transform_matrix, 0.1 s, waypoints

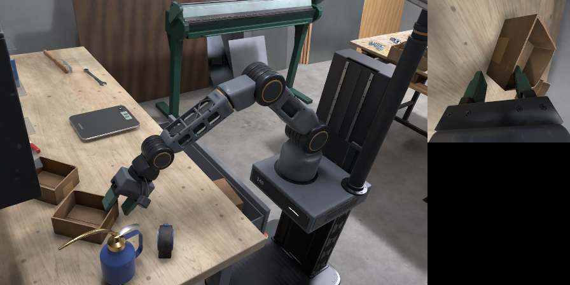R 705 -70 40, 60 -6 -79, 79 -10 61, 52. Camera 945 608 763, -51 -64 -57, -82 57 10
matrix: 0.117 0.788 0.605 0.705 0.993 -0.100 -0.063 -0.070 0.011 0.608 -0.794 0.040; gripper: 0.052

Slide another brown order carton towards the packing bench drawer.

matrix: 0.102 0.767 0.633 0.659 0.995 -0.088 -0.054 -0.072 0.014 0.635 -0.772 0.040
